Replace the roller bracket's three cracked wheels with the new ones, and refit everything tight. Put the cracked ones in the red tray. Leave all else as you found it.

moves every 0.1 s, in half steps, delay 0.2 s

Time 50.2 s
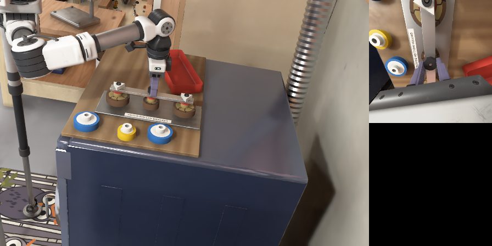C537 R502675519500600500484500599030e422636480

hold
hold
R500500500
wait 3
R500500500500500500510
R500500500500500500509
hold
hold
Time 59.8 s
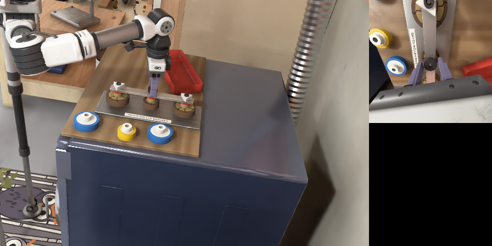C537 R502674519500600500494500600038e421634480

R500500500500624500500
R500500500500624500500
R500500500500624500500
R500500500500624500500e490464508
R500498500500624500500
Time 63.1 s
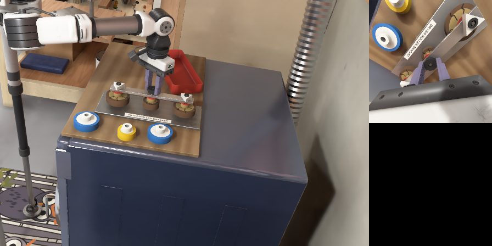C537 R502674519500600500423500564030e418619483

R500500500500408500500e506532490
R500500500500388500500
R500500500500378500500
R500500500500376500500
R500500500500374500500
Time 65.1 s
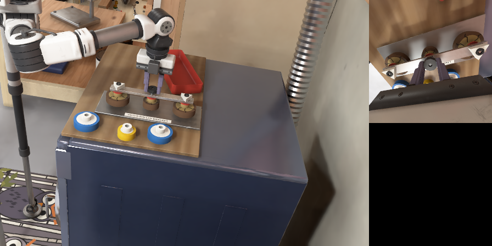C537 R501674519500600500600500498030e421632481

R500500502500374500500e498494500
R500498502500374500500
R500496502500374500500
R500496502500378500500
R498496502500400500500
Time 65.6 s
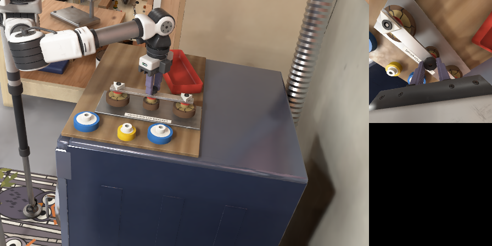C537 R502674519500600500549500587030e421631481

R498496502500428500500
R498496500500460500500
hold
hold
hold
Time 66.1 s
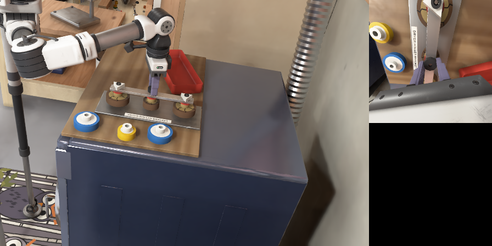C537 R502674519500600500475500597030e422636480

R500500500500500500500
hold
hold
hold
R498500500500500500510
R498500500500500500508
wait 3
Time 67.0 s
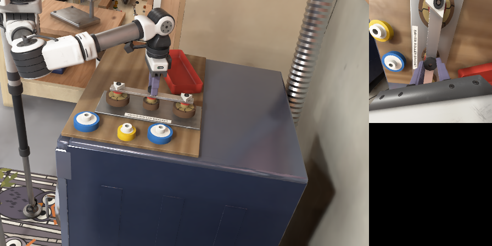C537 R502674519500600500474500597030e422636480

hold
R502500500500512500500
R500500500500544500500
R500500500500578500500e492466504
R500500500500604500500e486444508
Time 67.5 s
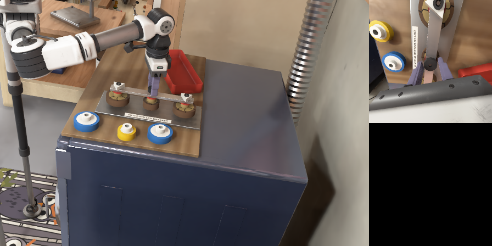C537 R501674519500600500476500597038e422636480

R500498500500616500500
R500500500502622500500
R500500500502624500500
R500500500500624500500e492480504
R500500500500624500500
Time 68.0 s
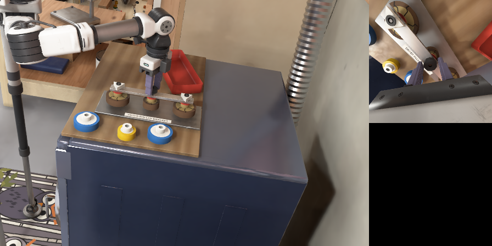C537 R501674519500600500558500581038e420626481

R500500500500624500500
R500500500500624500500e494478506
R500500502500624500500e498494502
R500500500500624500500e500506498
R500500500500624500500
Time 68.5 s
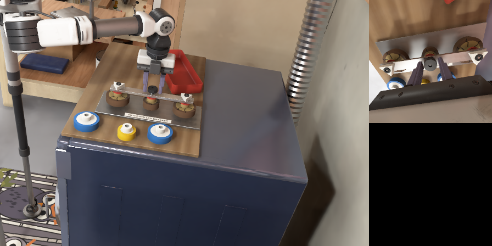C537 R501674519500600500599500487038e418620483

R500500500500624500500e500504498
R500498500500624500500
R500500500500624500500e502506498
R500500500498626500500e500502500
R500502502500624500500e500502500
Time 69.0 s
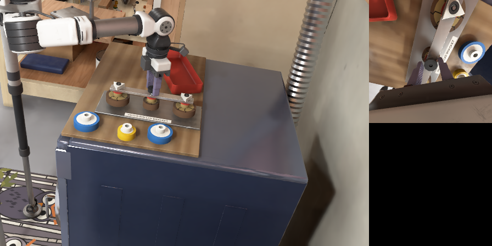C537 R501674519500600501537501407038e418621483

R500500500500624500500e500500500
R500498498500624500500
R500500500500624500500e502504498
R500500500500624500500e500500500
R500502500500624500500e502506498
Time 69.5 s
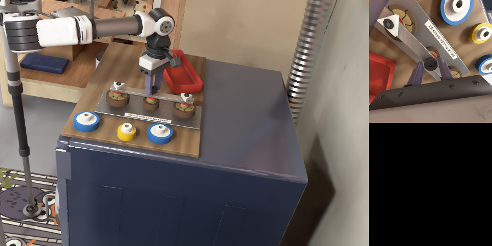C537 R501674519500600500435500424038e418620483

R500500500500626500500e500502500
R500500500500624500500
R500500500500614500500
R500498500500592500500
R500498500500562500463
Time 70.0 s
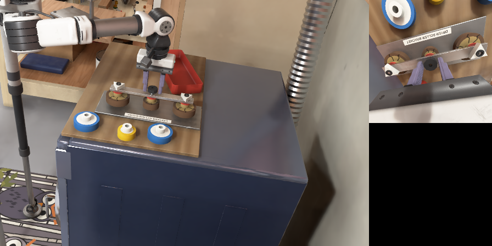C537 R501674519500600500402500520038e418620483

R500500500500530500500
hold
hold
hold
R500500500500500500500
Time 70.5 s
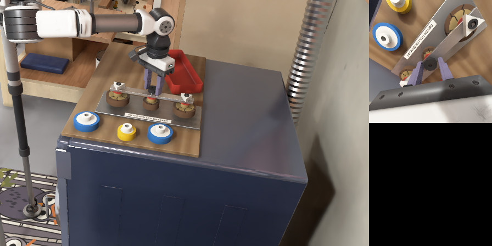C537 R501674519500600500422500563037e417615485

hold
hold
R500500500500472500500e502514494
R500500500500442500500
R500500500500408500500
R500500500500390500500
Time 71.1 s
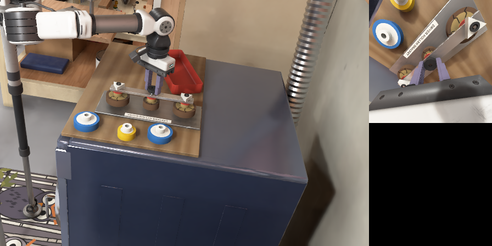C537 R501674519500600500416500554030e417616485

R500500500500378500500
R500500500500376500500e508540488
R500500500500374500500
R502500500500374500500
R502500500500376500500
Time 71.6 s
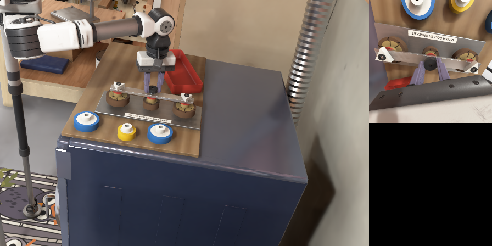C537 R501674519500600500408500460030e419624482

R502500500500376500500
R502500500500374500500e504516498
R502500500500374500500e500500500
R502500500500376500500
R502500500500376500500e502504500
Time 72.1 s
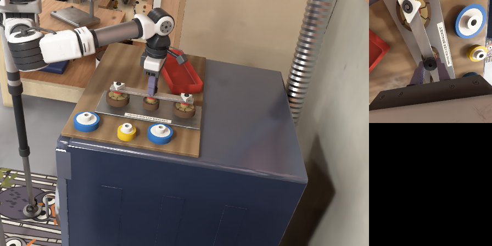C537 R501674519500600500492500400030e420631480

R502500500500374500500e500494502
R502500502500374500500
R502500502500374500500e500506498
R502500502500374500500e500494502
R502500502500374500500
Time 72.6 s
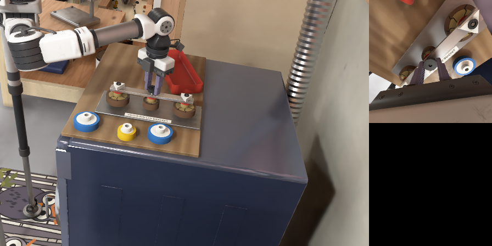C537 R501674519500600500584500446030e420631481

R502500502500376500500
R500500502500376500500e498494500
R500500502500374500500
R500498502500374500500
R500498502500374500500e500494502
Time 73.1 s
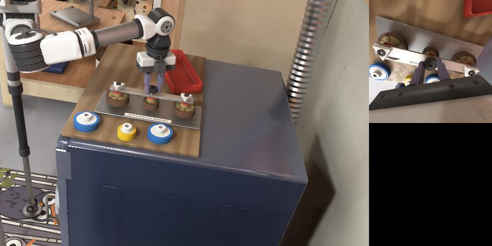C537 R501674519500600500587500549030e421632480

R500496502500374500500e496486502
R500496502500380500500
R500496502500402500500
R498496500500428500500
R498496500500460500500
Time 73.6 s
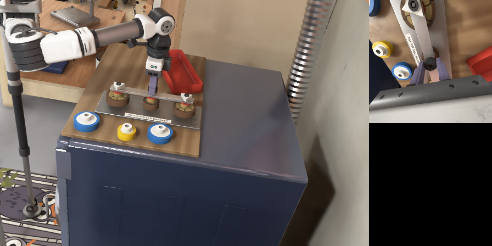C537 R502674519500600500501500600030e421631481

hold
hold
hold
R500500500500500500500
hold
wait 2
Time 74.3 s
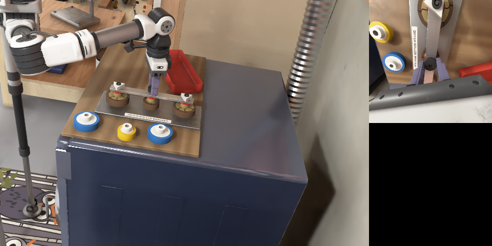C537 R502674519500600500476500597030e421634480

R498500500500500500510
R498500500500500500508
hold
hold
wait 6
R502500500500512500500
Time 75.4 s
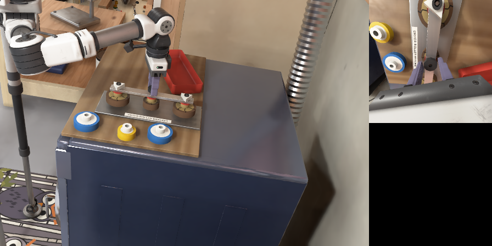C537 R501673519500600500476500597038e421634480

R502500500500544500500
R500500500500576500500
R500500500500604500500
R500500500500620500500
R500500500500626500500
